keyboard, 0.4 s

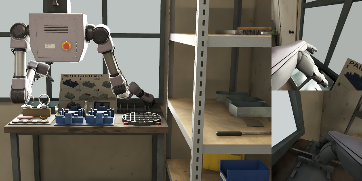R 100 544 2392, 5 84 55, 100 -7 2, 11, tips 15 34 124, 22 60 126, 5 60 125, -11 40 66, -27 38 59. L -626 333 2283, 23 61 76, 87 22 -44, 96, tips 15 12 123, 26 -105 124, 5 -106 125, -16 -106 122, -40 -102 103. Base. Camera 589, 0 18 98, 100 -1 0

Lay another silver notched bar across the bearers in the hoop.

R> f12 s1 x1
